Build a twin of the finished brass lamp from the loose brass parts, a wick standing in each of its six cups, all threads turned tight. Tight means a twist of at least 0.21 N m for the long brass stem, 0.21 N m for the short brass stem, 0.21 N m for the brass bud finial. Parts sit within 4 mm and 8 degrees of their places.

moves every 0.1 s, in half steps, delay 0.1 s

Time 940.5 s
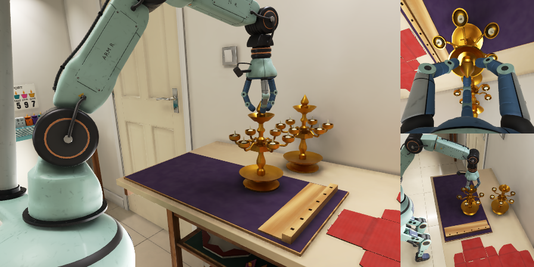C516 R545540458500600500478500598036t500474646i523513646m477513647e470460418

R500500500500386500500
R500500500500388500500
R500500500500386500500
R500500500500386500500
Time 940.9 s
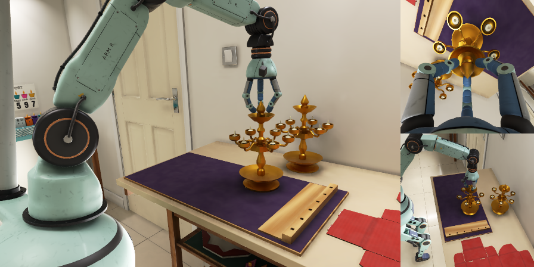C516 R545539458500600500411500546036t500474646i523513646m477513647e470460418

R500500500500394500500
R500500500500434500500
R500500500500478500500
hold
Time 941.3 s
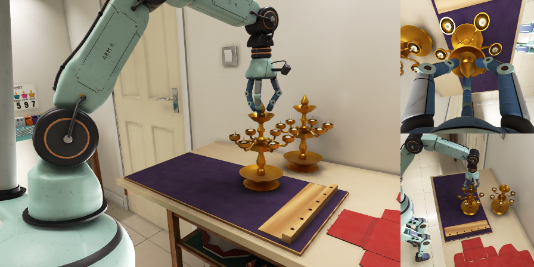C516 R545540458500600499401500486036t500474646i523513646m477513647e470460418

hold
Rt500504500i496498500m505497500
R500500500502504499500
R500500500500510500500t500504500i496498500m505497500
R500500500500520500500t500504500i496498500m505497499
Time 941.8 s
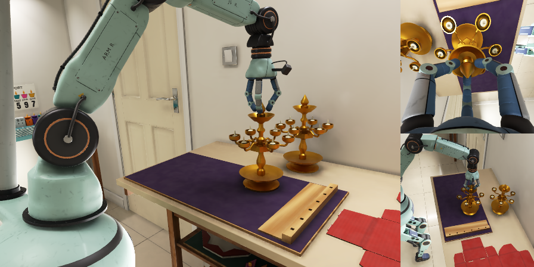C516 R545539458500600500401500488029t500478646i520511646m481511647e470460418

R500500500500554500500t500504500i496498500m501500499
R500500500500590500500t500504500i500499500
R500500500500606500500t500510496i486492493m514491493
R500500500500608500500t500520489i473485482m528483482
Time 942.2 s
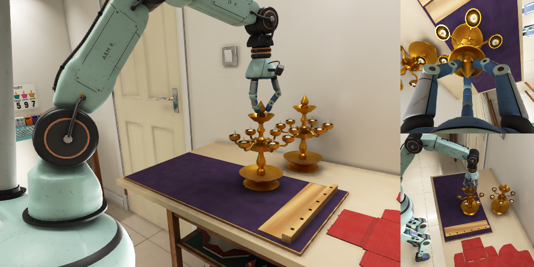C516 R545539458500600500407500537025t500480647i519510647m482511646e470460418

R500500500500606500500t500528482i464481471m536478471
R499500498500608500500m534479472
R499498498500610500500i464482472m533479473
R498498501500608500500
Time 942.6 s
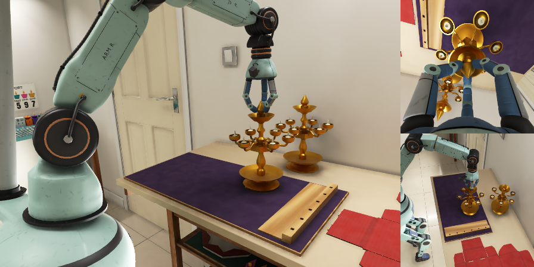C516 R545540458501600500464500593021t500482646i517509646m485510646e470460418

R498498501501606502500
R500498500501608502500
R500498500500608500500
R500498500500604500500
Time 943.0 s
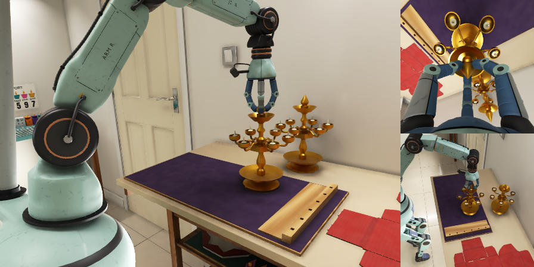C516 R545540458500600500544500590021t500482646i517509646m485509646e470460418

R500498500500582500500
R501498502500562500500
R499498503500552500500i463484472
R500500500500500500500
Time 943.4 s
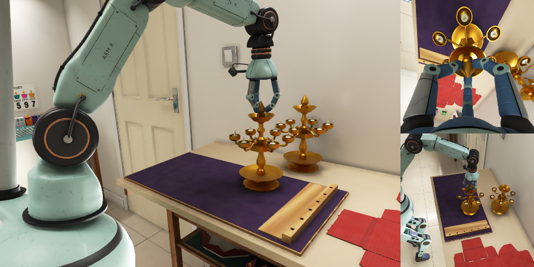C516 R545540458500600500586500551021t500482646i519507646m486511645e470460418

Ri461487472m530476474
hold
hold
hold
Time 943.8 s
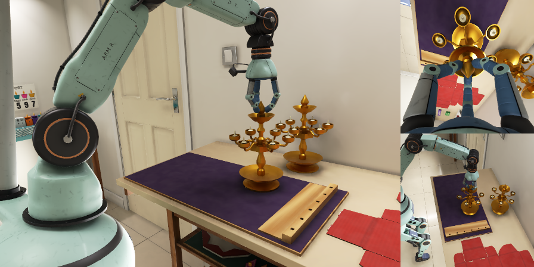C516 R545540458500600500583500556021t500482646i518508646m486510645e470460418

R500500500500502500500
R500500500500512500500
R500500500500522500500i462487472
R500500500500526500500
R501500502500526500500i461488472m530476474
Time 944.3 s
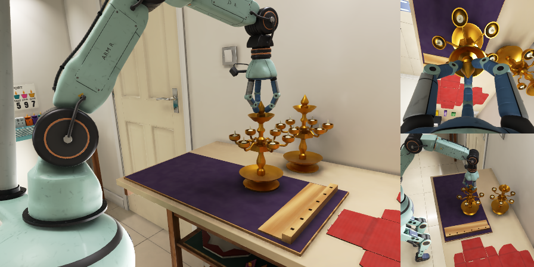C516 R545540458500600500590500544021t500482645i518507646m486511645e470460418

R501500502500518500500
hold
Ri460489472m529474474
hold
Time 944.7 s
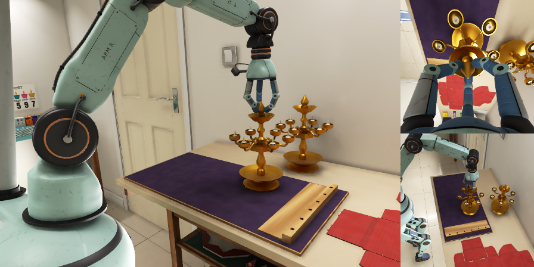C516 R545540458501600500593500538021t500482645i518507646m486511645e470460418

Rt501521488i468488479m524482482
Rt500507497i488497496m509492496
R501500502500502500500t500499500i501500500m499500500
R500500500t500497500i502502500m497502500
R500500500t500496500i503503500m496502500
Rt500487500i510509500m487506500
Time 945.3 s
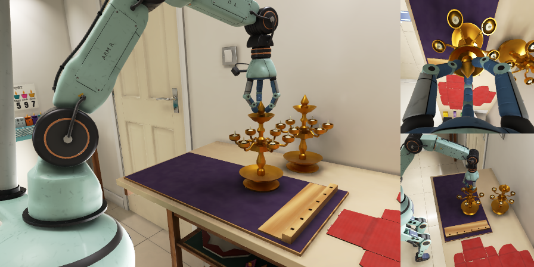C516 R545540458501600500593500537027t500479646i521508646m484513646e470460418

R500494500i509508500m488505500
R500472500t500492500i505506500m491503500
R497448499
R484430490
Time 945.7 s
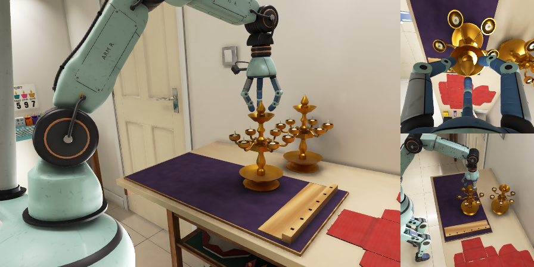C516 R545535458501600500593500537050t500467646i529516646m472517646e469459417

R466420478
R436434461
R413460450
R407472446
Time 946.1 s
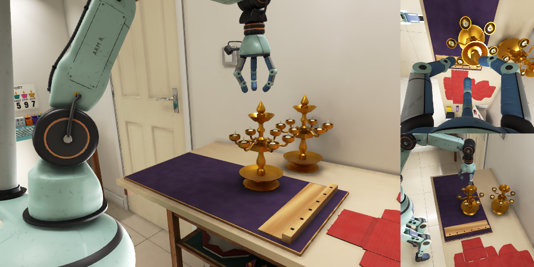C516 R534521452501600500593499537050t500467646i528516646m472517646e455451410

R415478449
R438492462
R464506479
R483508492
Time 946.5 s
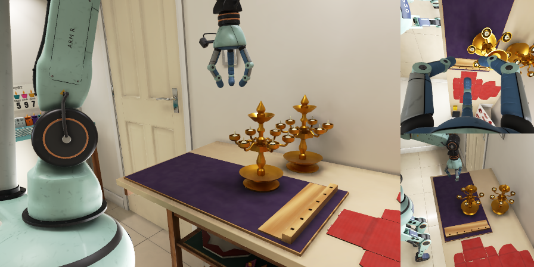C516 R518518442501600500593499537050t500467646i528516646m472517646e440445403

R495504498
hold
hold
hold
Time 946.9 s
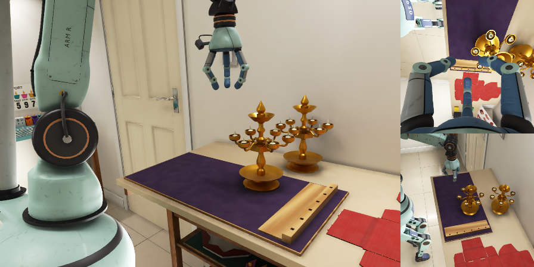C516 R517519442501600500593499537050t500467646i528516646m472517646e440445403

hold
hold
hold
hold
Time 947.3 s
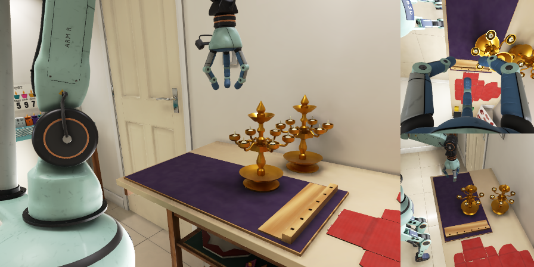C516 R517519442501600500593500537050t500467646i528516646m472517646e440445403

hold
hold
hold
hold
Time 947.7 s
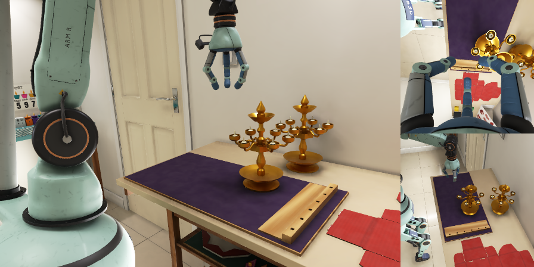C516 R517519442501600500593500537050t500467646i528516646m472517646e440445403

done
